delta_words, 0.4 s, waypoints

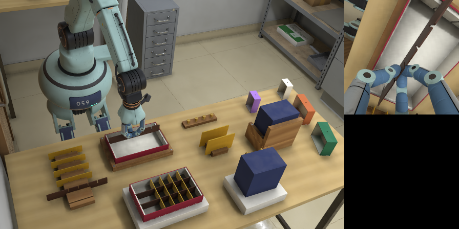R -54 997 957, 1 100 5, 43 4 -90, 0, tips 0 -9 146, 6 4 146, -6 4 146. Camera 1067, 7 68 73, 100 -10 0

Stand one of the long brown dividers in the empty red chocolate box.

R down 4 tipright 1t500512493i485491490m515491489
